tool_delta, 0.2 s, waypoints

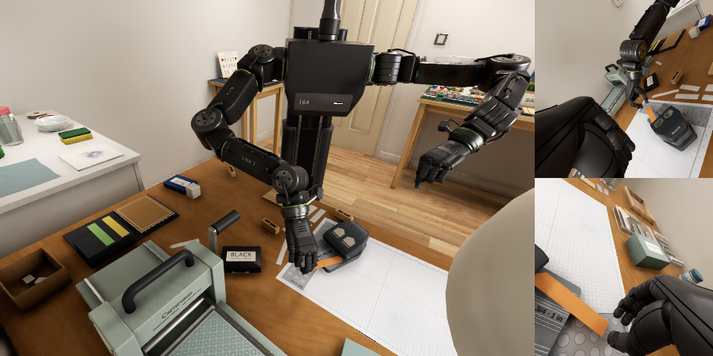R 104 485 404, 0 100 0, 28 0 -96, 14, tips 13 26 104, 20 53 105, 5 53 105, -9 34 55, -18 33 49. L 373 316 502, -17 98 -8, 89 19 41, 0, tips 18 -37 67, 15 -41 105, 5 -37 63, -9 -34 55, -19 -32 50. Base. Camera 520, 2 53 85, 100 -4 0

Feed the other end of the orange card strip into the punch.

R516500520500500499509t500495500i500504500m500505500r500500500l500501500 L499499501501500501500t501499501i500499500m500500500r500500501l500500501 B500500500
